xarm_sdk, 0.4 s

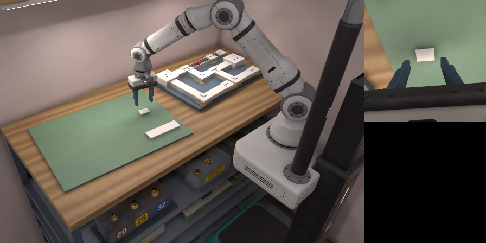R 583 301 954, 0 0 -100, 19 98 0, 56. Base. Camera -377 969 1744, 58 -54 -61, -66 -75 4
arm.set_servo_cartesian([583.1, 300.6, 954.4, -179.9, -0.3, 169.2])
arm.set_gripper_position(435)
base.move(0.0, 0.0, 0.0)

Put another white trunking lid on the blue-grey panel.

arm.set_servo_cartesian([583.3, 300.5, 933.4, -180.1, -0.2, 169.1])
